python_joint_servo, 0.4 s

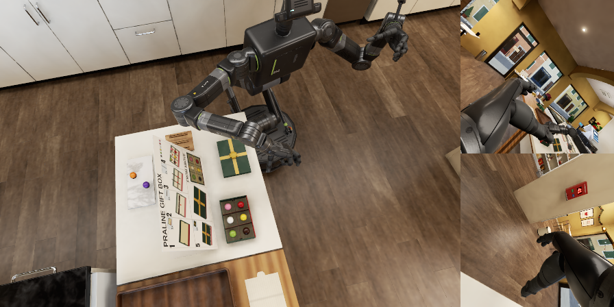R joints 102 71 -79 106 105 -56 -52, 526 -280 996, 48 -6 -88, 23 97 6, 96, tips 15 -12 123, 24 105 124, 6 106 125, -10 40 66, -22 39 60. L joints 36 45 30 133 98 -61 80, 358 225 1232, 9 -99 5, -96 -10 -25, 96, tips 15 12 123, 21 -106 124, 4 -106 125, -13 -107 122, -28 -104 102. Torso joints 207. Base. Camera 799 -612 1940, -40 17 -90, 46 89 -4
right.servo_j([1.777, 1.243, -1.385, 1.844, 1.838, -0.981, -0.914])
right.gripper.move(0.096)
right.move_thumb(0.015, -0.012, 0.123)
right.move_index(0.024, 0.105, 0.124)
right.move_middle(0.006, 0.106, 0.125)
right.move_ring(-0.010, 0.040, 0.066)
right.move_little(-0.022, 0.039, 0.060)
left.servo_j([0.629, 0.789, 0.522, 2.324, 1.716, -1.066, 1.401])
left.gripper.move(0.096)
left.move_thumb(0.015, 0.012, 0.123)
left.move_index(0.021, -0.106, 0.124)
left.move_middle(0.004, -0.106, 0.125)
left.move_ring(-0.013, -0.107, 0.122)
left.move_little(-0.028, -0.104, 0.102)
torso.move(0.207)
base.move(0.000, 0.000, 0.000)

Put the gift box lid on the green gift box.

right.servo_j([1.774, 1.249, -1.371, 1.891, 1.887, -1.067, -1.029])
right.gripper.move(0.073)
right.move_thumb(0.015, 0.003, 0.125)
right.move_index(0.024, 0.086, 0.125)
right.move_middle(0.006, 0.088, 0.125)
right.move_little(-0.021, 0.039, 0.060)
left.servo_j([0.629, 0.789, 0.522, 2.325, 1.716, -1.066, 1.402])
